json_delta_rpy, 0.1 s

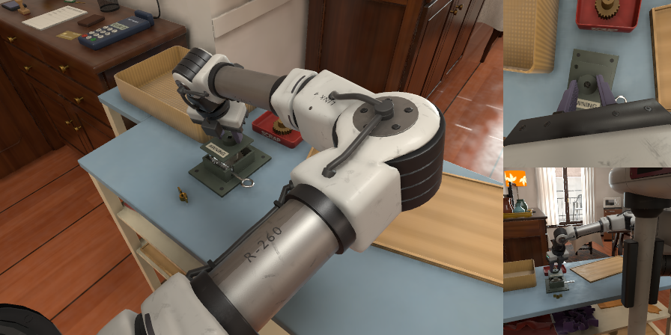R 709 355 93, 37 18 -91, 42 -91 -1, 34. Base. Camera 340 -130 576, 48 54 -70, 72 -70 -5

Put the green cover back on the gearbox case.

{"arm": {"position": {"x": 0.0, "y": -0.1, "z": -2.5}, "grip": 0.00}}
